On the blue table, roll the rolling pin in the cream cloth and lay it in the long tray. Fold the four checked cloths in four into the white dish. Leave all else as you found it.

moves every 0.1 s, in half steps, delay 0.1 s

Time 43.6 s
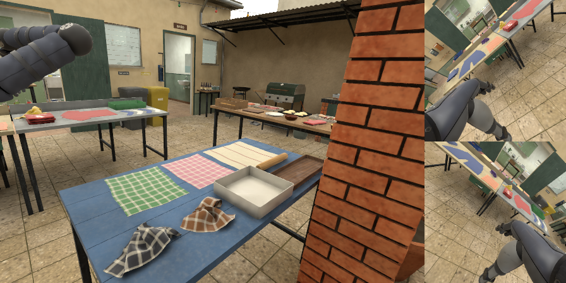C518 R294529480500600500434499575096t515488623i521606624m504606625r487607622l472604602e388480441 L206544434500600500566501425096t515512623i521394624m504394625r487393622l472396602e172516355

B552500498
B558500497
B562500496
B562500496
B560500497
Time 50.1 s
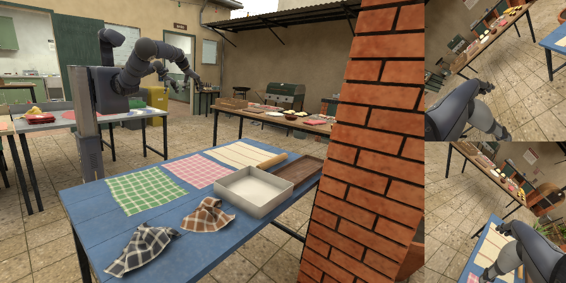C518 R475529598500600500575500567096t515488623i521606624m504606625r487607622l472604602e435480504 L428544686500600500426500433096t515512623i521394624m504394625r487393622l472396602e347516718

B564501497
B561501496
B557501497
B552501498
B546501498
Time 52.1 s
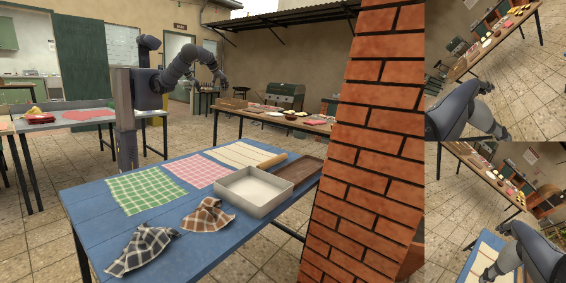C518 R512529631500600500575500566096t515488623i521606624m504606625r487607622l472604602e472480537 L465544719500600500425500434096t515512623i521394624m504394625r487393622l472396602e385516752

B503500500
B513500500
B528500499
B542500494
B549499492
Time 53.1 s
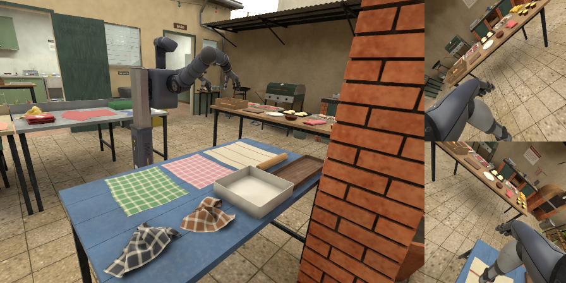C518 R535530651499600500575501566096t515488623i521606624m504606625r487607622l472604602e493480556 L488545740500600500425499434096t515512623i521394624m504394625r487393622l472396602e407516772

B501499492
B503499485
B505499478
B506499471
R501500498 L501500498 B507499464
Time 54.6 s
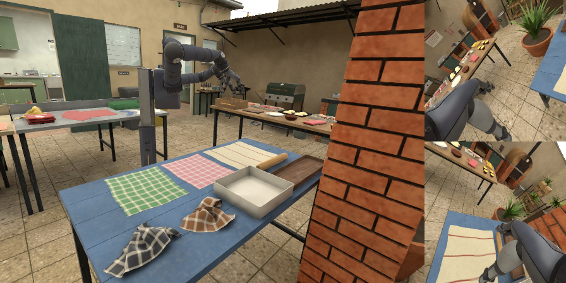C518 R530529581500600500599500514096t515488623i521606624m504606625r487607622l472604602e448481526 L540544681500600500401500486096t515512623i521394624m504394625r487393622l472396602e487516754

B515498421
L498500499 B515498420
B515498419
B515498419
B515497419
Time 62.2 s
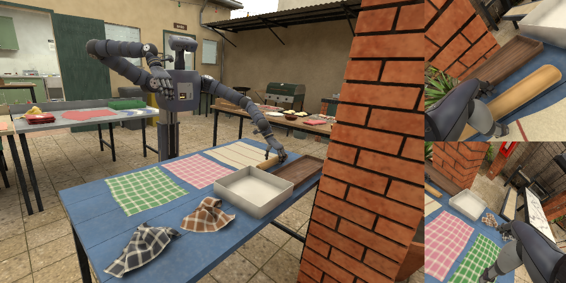C518 R447529505500600500567500425096t515488623i521606624m504606625r487607622l472604602e352480545 L597621543502600497432503573077t515499624i521408626m504407625r488406622l472406607e564553638

hold
Lt500492500i500506500m500508500r500508500l501507502
Lt500488500i500510500m500512500r500512500l501511502
Lt500489500i500510500m500512500r500512500l500512501
Lt500490500i500510500m500512500r500512500l500511500
Lt500490500i500511500m500512500r500512500l500510500
Lt500491500i500512500m500512500r500512500l500511500
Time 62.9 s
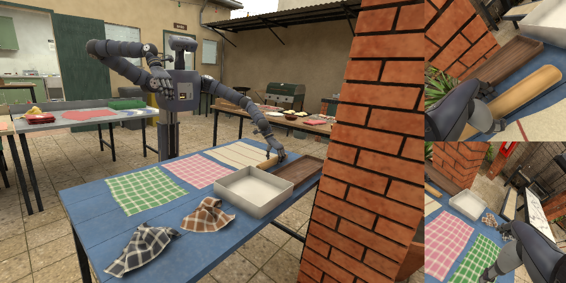C518 R447529505500600500567500425096t515488623i521606624m504606625r487607622l472604602e352480545 L597621543502600497432503573044t515483625i521423626m504425626r488425622l473424609e564553638

Lt500490500i500512500m500501500r500505500l500505500
Lt500492499i500503499m500502499r500501500l500502500
Lt501481496i500506498m500503498r500502499
Lt502474492i500511496m500507497r500504499
Lt502475493
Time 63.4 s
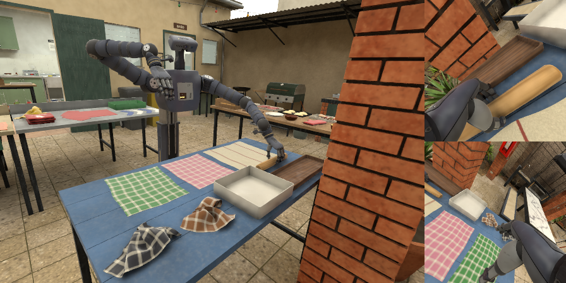C518 R447529505500600500567500425096t515488623i521606624m504606625r487607622l472604602e352480545 L597621543502600497432503573039t515481625i521427626m504427625r487428622l472430609e564552638

Lt502473492i499516496m500511497l500504500
Lt501474493m500511498
hold
hold
hold
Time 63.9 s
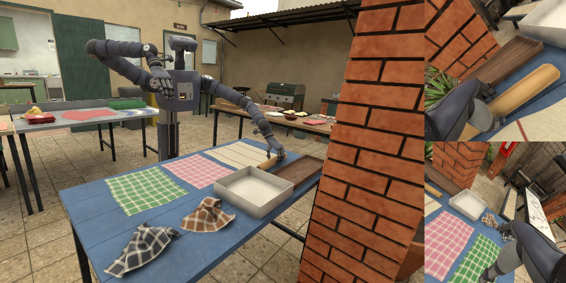C518 R447529505500600500567500425096t515488623i521606624m504606625r487607622l472604602e352480545 L597621543502600497432503573038t516481624i520428625m503428626r487429622l472433610e564553638

hold
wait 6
Lt499473493i500515497m501510497r501504499
hold
hold
hold
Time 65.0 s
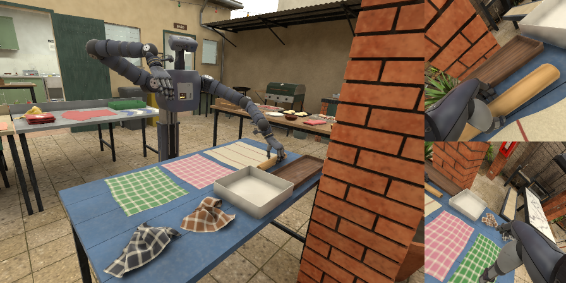C518 R447529505500600500567500425096t515488623i521606624m504606625r487607622l472604602e352480545 L597621543502600497432503573038t516481624i521428626m504428626r488429622l472433610e564552638

L499494502
L497486503
L494470504e511482511
L490458509e515476517
L484458517
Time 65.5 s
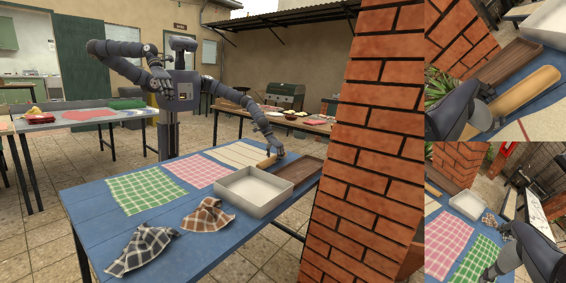C518 R447529505500600500567500425096t515488623i521606624m504606625r487607622l472604602e352480545 L596616544502600497432504573038t515481624i521428626m504428626r488429622l472433610e566550641

L479464524
L472474530
L464482533
L458488539
L453490543
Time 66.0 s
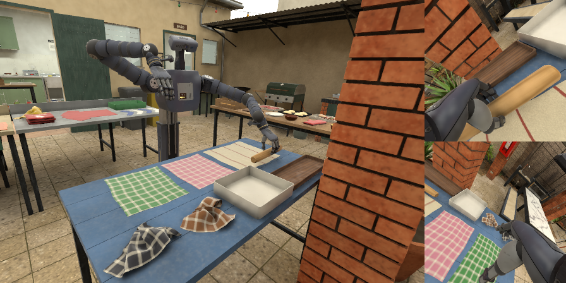C518 R447529505500600500567500425096t515488623i521606624m504606625r487607622l472604602e352480545 L588610552503600497432504573038t515481624i521428626m504428626r488429622l472433610e569548651

L449490548e506494546
L447492547e505492544
L447496547e504496543
L450498546e501502539
L453498545e500500537
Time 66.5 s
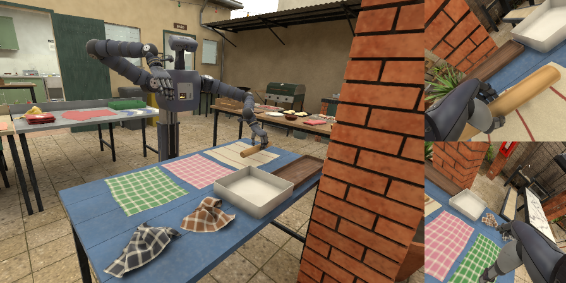C518 R447530505500600500567500425096t515488623i521606624m504606625r487607622l472604602e352480545 L574609565503600497432504573038t515481624i521428626m504428626r488429622l472433610e570547664

L455498544e499498532
L456504542e498500530
L454506541e497502527
L454508541
L456512542
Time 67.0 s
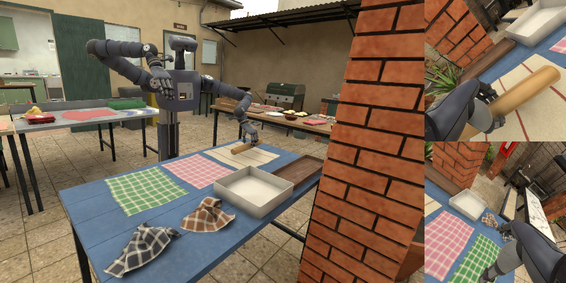C518 R447529505500600500567500425096t515488623i521606624m504606625r487607622l472604602e352480545 L561610577503600497432504573038t515481624i521428626m504428626r488429622l472433610e570548672

L456514542
L459516541
L464514535
L471512527
L480508517
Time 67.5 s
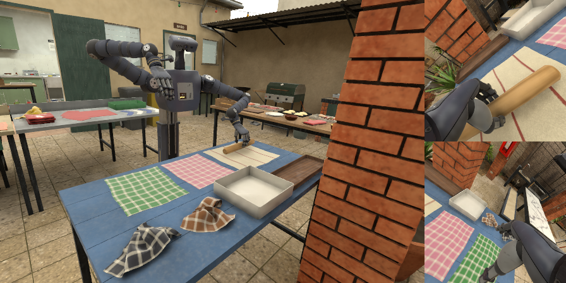C518 R447529505500600500567500425096t515488623i521606624m504606625r487607622l472604602e352480545 L551614587503600497432504573038t515481624i521428626m504428626r488429622l472433610e568550679

L489504511
L496500505
hold
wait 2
L498500499
L498502499
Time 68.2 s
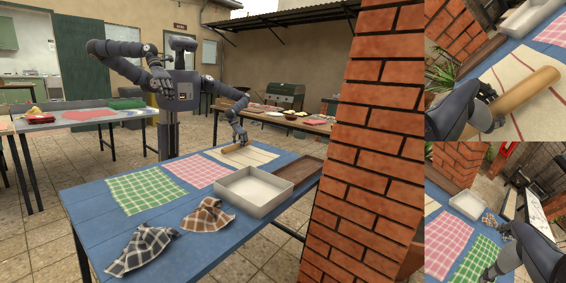C518 R447529505500600500567500425096t515488623i521606624m504606625r487607622l472604602e352480545 L550615589502600497432504573038t515481624i521428626m504428626r488429622l472433610e567551679

L499504502
L499506502
L499508502
L497508501e502498496
L498508499
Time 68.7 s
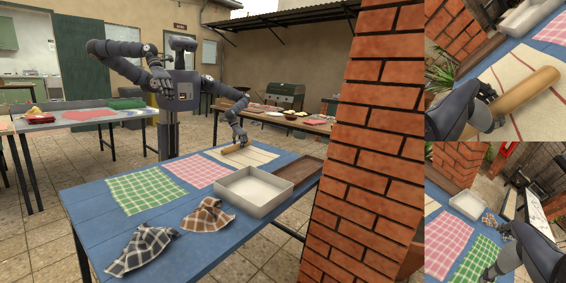C518 R447529505500600500567500425096t515488623i521606624m504606625r487607622l472604602e352480545 L550618589502600498432503573038t515481624i521428626m504428626r488429622l472433610e567551679

L498506499
L499508502
L499508502
L499508502
L497506501
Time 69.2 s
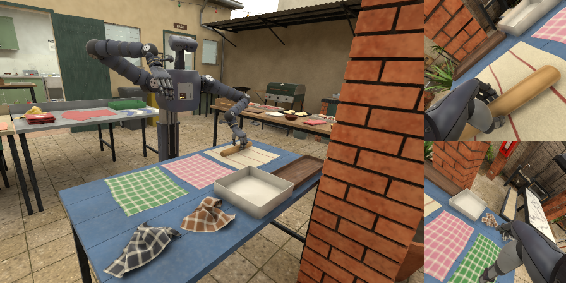C518 R447529505500600500567500425096t515488623i521606624m504606625r487607622l472604602e352480545 L549620589502600497432503573038t515481624i521428626m504428626r488429622l472433610e567553679

L498504499
L500504500
L500498500
hold
L500498500
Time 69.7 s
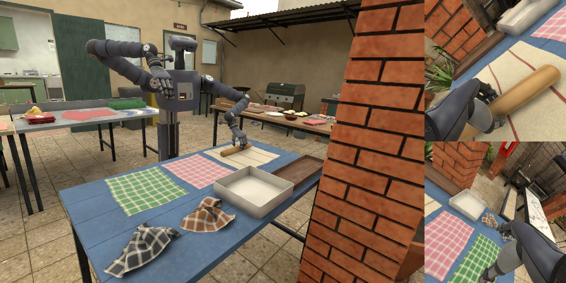C518 R447529505500600500567500425096t515488623i521606624m504606625r487607622l472604602e352480545 L549621589502600497432503573038t515481624i521428626m504428626r488429622l472433610e567553679

hold
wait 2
L500500500t499482496i500509498m501507498r500503499
Lt500496500i500502500m500502500r500501500
Lt500501500i500499500m500499500r500499500l500499500
Lt500502500i500497500m500497500r500497500l500497500
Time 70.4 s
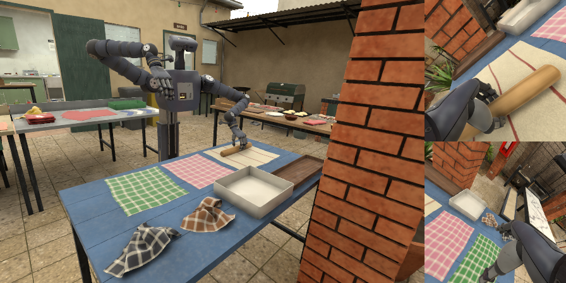C518 R447529505500600500567500425096t515488623i521606624m504606625r487607622l472604602e352480545 L549621589502600497432504573041t515483625i521427626m504428626r488429622l472433610e567553679

Lt500502500i500496500m500496500r500496500l500496500
Lt500504500i500495500m500495500r500493500l500493500
Lt500510500i500489500m500489500r500487500l500483500
Lt500508499m500491499l501485500
hold
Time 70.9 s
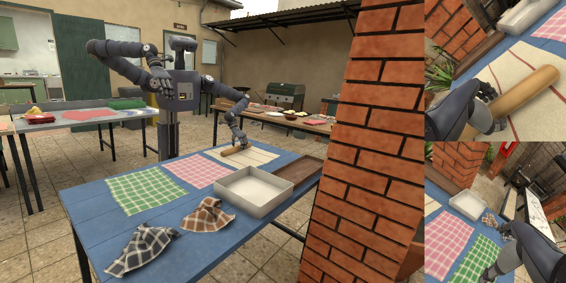C518 R447529505500600500567500425096t515488623i521606624m504606625r487607622l472604602e352480545 L549621589502600497432503573060t515491625i521416626m504416626r488415622l472416610e567553679

Lt500501500r500499500l500496499
hold
hold
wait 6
L500492500
L501484503500502500500
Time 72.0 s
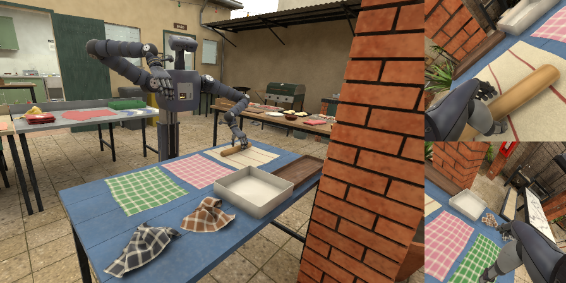C518 R447529505500600500567500425096t515488623i521606624m504606625r487607622l472604602e352480545 L549620589502600497432503573063t515492624i521414626m504415625r488414622l472412609e567553679

L501468503
L500456504500504500500
L501458509500506500500
L503466514500506500500
L501480522500508500500
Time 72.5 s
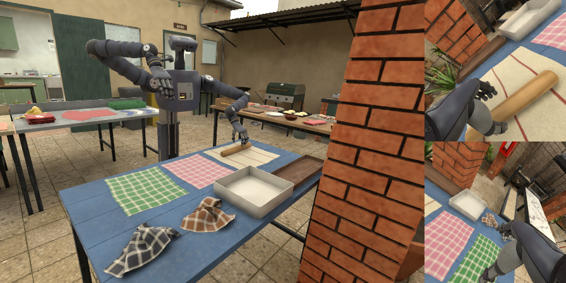C518 R447529505500600500567500425096t515488623i521606624m504606625r487607622l472604602e352480545 L550610592502600497435504576063t515492624i521414626m504415625r488414622l472412609e568547683

L503494529500508500500
L504500541500508500500
L507500551500510500500
L508500562500510500500
L507500570500508500500
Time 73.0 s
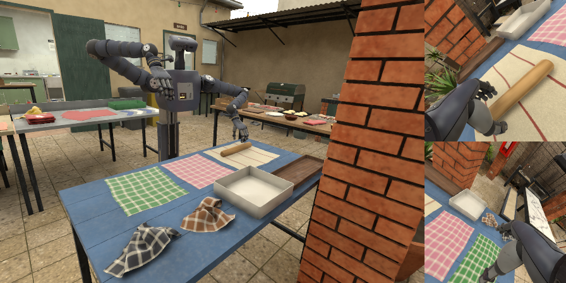C518 R447529505500600500567500425096t515488623i521606624m504606625r487607622l472604602e352480545 L551610603502600497442504581063t515492624i521414626m504415625r488414622l472412609e565540698

L510502578500508500500
L511502583500508500500
L509500576500508500500
L508498562502506501500
L507500544501504503500
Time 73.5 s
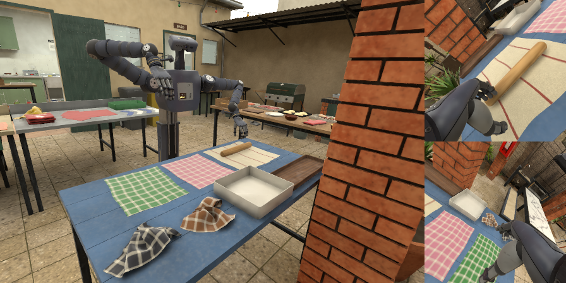C518 R447529505500600500567500425096t515488623i521606624m504606625r487607622l472604602e352480545 L554610624502600497448504585063t515492624i521414626m504415625r488414622l472412609e555526717

L504500526
L502500512
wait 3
L500500500
L500502500
hold
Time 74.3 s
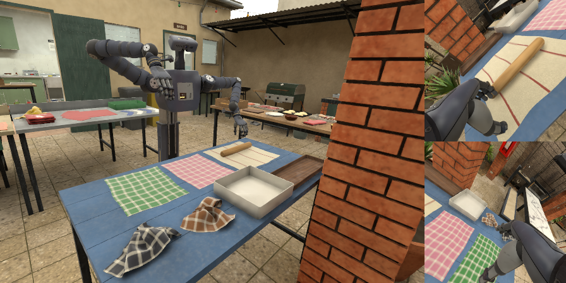C518 R447529505500600500567500425096t515488623i521606624m504606625r487607622l472604602e352480545 L554610627501600497448503586063t515492624i521414626m504415625r488414622l472412609e552523720

hold
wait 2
R496504498
R492510494503504499500
R489516489505506498500e491522492
R485524485505506498500e488532486
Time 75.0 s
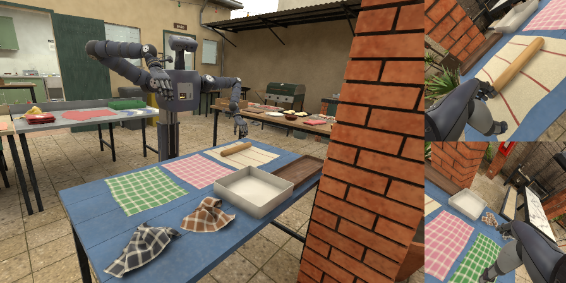C518 R445532503501600503564501423096t515488623i521606624m504606625r487607622l472604602e351483544 L554610627501600497448503586063t515492624i521414626m504415625r488414622l472412609e552523720

R481532483507508499500e485540485
R479542482509510499500e486546481
R479550482510512498500e484556480
R480558485512512498500e485566479
R486568487513512499500e491574475
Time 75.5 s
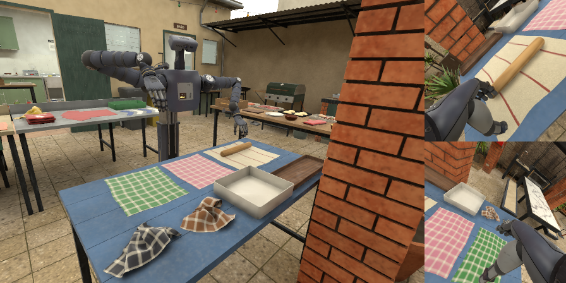C518 R440546499504599512556508418096t515488623i521606624m504606625r487607622l472604602e347497539 L554610627501600497448503586063t515492624i521414626m504415625r488414622l472412609e552523720

R492578492513512499500e496582472
R500586500514510502500e502588470
R508590506516508503500e511590470
R520594515516506503500e518600473
R533596525514502502500e530600469
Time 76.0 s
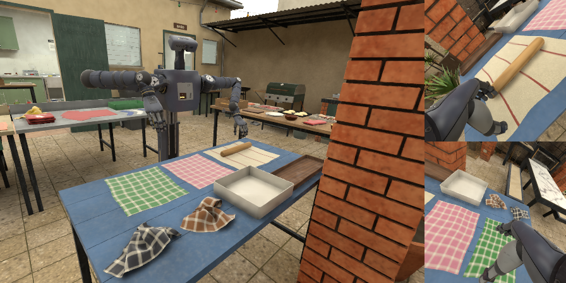C518 R442571501504596527549521416096t515488623i521606624m504606625r487607622l472604602e349522531 L554610627501600497448503586063t515492624i521414626m504415625r488414622l472412609e552523720

R545596537514500504500e540602471
R557588546511498505500e556602471
R567584557510494507500e566598473
R577576565508492506500e576590476
R582568574505490504500e584584481
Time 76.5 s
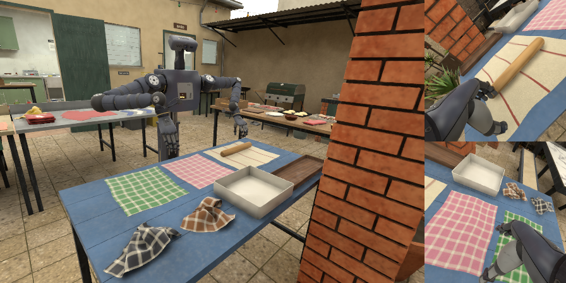C518 R460594517498593537552532421096t515488623i521606624m504606625r487607622l472604602e365549523 L554610627501600497448503586063t515492624i521414626m504415625r488414622l472412609e552523720

R586556580500486504500e593576485
R588544585497484503500e602566489
R587534591495484502500e605558492
R584522594491482501500e609548498
R580512593487482499500e609538505
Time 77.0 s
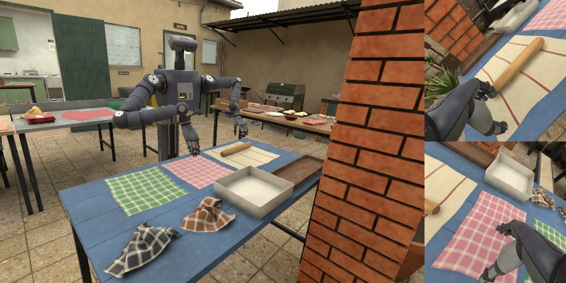C518 R484604541490595531563530429096t515488623i521606624m504606625r487607622l472604602e393567520 L554610627502600497448503586063t515492624i521414626m504415625r488414622l472412609e552523720

R574504592486482496500e606528510
R566498591485482494500e601520512
R558492588483484493500e598512515
R552488583483484493500e592506519
R546486576484484491500e585502521
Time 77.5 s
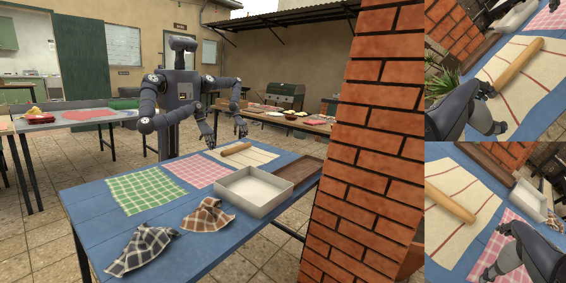C518 R500603562491598516574517435096t515488623i521606624m504606625r487607622l472604602e422572524 L554610627502600497448503586063t515492624i521414626m504415625r488414622l472412609e552523720

R538484570485486489500e576498521
R530482563487488490500e567494522
R524484556487490490500e558492522
R519486547489492491500e549494518
R516488539492492492500e539494516
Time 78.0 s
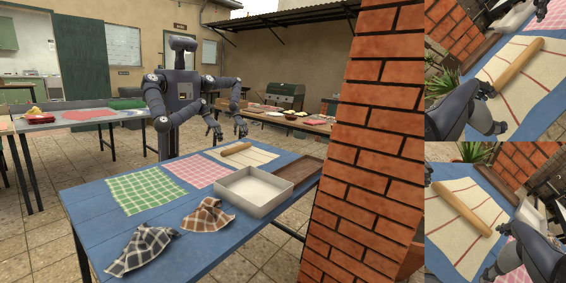C518 R509599579500600501582500443096t515488623i521606624m504606625r487607622l472604602e440571530 L554610627501600497448503586063t515492624i521414626m504415625r488414622l472412609e552523720

R512490529494494493500e529494512
R507492518495496496500
R502496510
R500498504
hold
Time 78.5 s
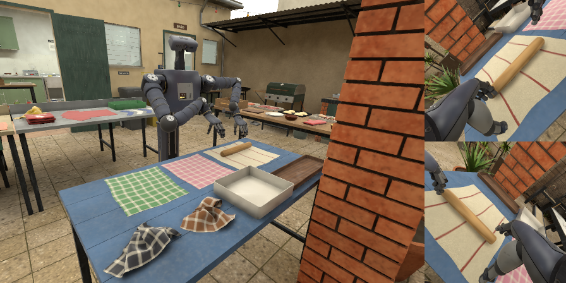C518 R511597583503600498584497446096t515488623i521606624m504606625r487607622l472604602e445570532 L554610627501600497448503586063t515492624i521414626m504415625r488414622l472412609e552523720

hold
hold
R498504499t500508501i500492501m500492500r500492500l500494503 Lt500492500i500507500m500508500r500508500l500509500
R499506502t500512501i500488501m500488500r500488500l500491505 L500502500t500488500i500510500m500512500r500512500l500513500
R498510506t500513501i500487500m500488500r500488500 L497504501t500489500i500511500m500512500r500512500l500512500
R497516507t500512500i500489500m500488500r500488500l501494503 L497504501t500498500i500501500m500499500r500505500l500504500
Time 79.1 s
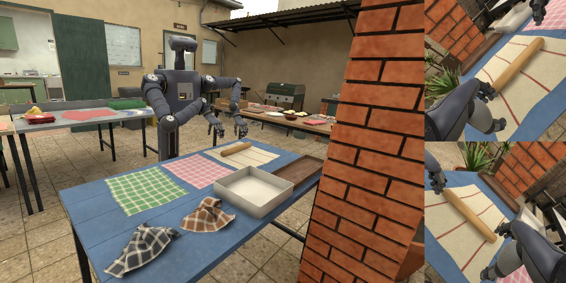C518 R510598583502600498584497446079t515500624i521593625m504595625r488595622l472596606e444570532 L554610627502600497448503586043t515482625i521424626m504426625r488425622l472424609e552523720

R499522508t500512500i500488500m500488500r500488500l501491503 L497506503t501491499i500506499m500502500r500504500l500503500
R498526510t500512500i500487500m500488500r500488500l501489502 L497510503t500499500m500504500
R497528512t500512500i500488500m500488500r500488500l500487501 L497510503501500498500t500496500m500505500
R498528510499500497500t500510500i500489500m500488500r500488500 L497512503t500494499i500503500m500501500
R497530507t500509500i500495500m500495500r500495500l499491499 L497512501t501480495i500510498m500504499
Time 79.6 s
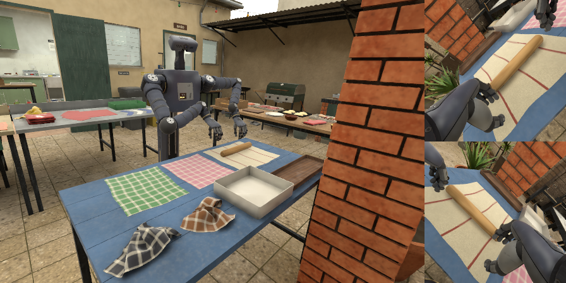C518 R510606586503600498584496446039t515519625i521573625m504574625r488574622l473578609e443574534 L553613628502600497448503586029t516474624i521431625m504429625r488429622l472427609e553524719

R497530507t500502500i500496500m500495500r500495500l500497500 L499512502t500496499i500501500m500502500
R500530506t500503500m500496500l500496500e497504503 L499514502t499506502i500497501m500501501
R500530506i500497500m500498500 L497516503t499511503m500499501
R500530506t501511498i500494499m500497499 L497516501
R500530506t500503500i500498500m500499500l500499500 L499516502t500502500
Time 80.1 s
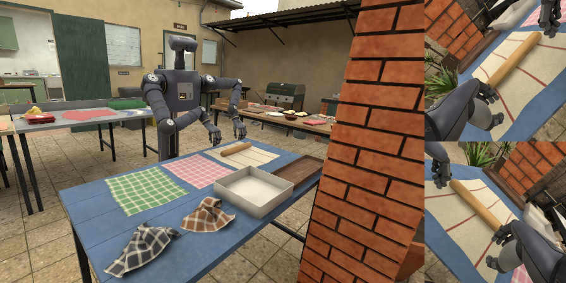C518 R510614588503600498584496446029t515525624i521568625m504570625r488571622l472573609e441576536 L553617629502600497448503586031t515476625i521430626m504430626r488429622l472427609e554526718

R500528504t500499500i500502500 L499516502
R498528504 L498518499
R499524502 L498516499
R502520501 L499514502
R501514503 L499510502
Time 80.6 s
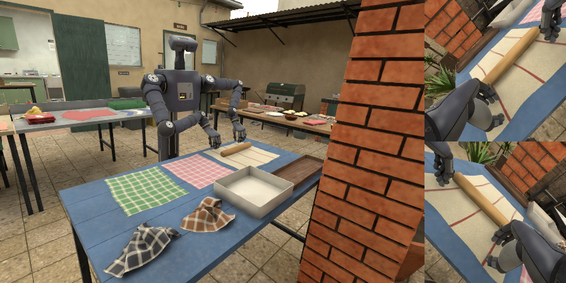C518 R510621589503600498584496446030t515524624i521570625m504570625r488571622l472573609e440579538 L553621629502600497448503586031t515476624i521430626m504430626r488429622l472427609e555528716

R499508502 L500506500
hold
hold
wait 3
R500502500 L500500500
R500504500 L500502500
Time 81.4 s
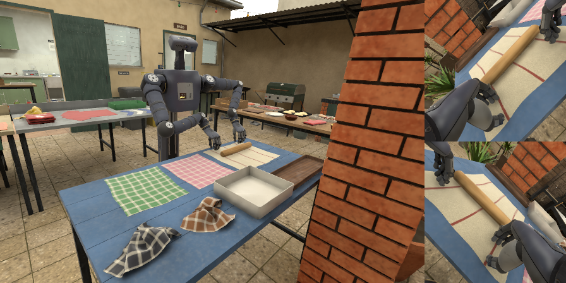C518 R510623589503600498584496446030t515524624i521570625m504570625r488571622l472573609e439580538 L553622629502600497448504586031t515476624i521430626m504430626r488429622l472427609e555529716

R500504500
R500504500 L500502500
R500506500 L500502500
R500506500
R500506500 L500502500
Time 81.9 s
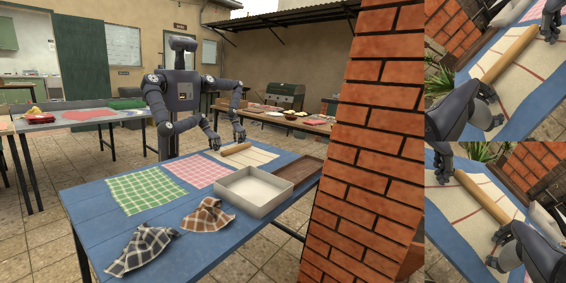C518 R510624589503600498584496446030t515524624i521570625m504570625r488571622l472573609e439580538 L553623629502600497448503586031t515476624i521430626m504430626r488429622l472427609e556529715

R500506500
R500506500 L498502499
R500504500
L500502500
R500502500
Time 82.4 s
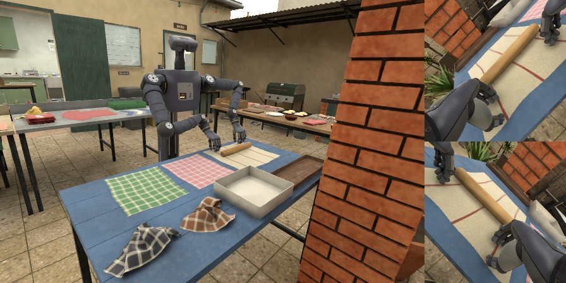C518 R510625589503600498584496446030t515524624i521570625m504570625r488571622l472573609e439580538 L553623629502600497448504586031t515476624i521430626m504430626r488429622l472427609e556529715

R500504500 L500502500
R500506500 L500502500
L500502500
L500502500
hold
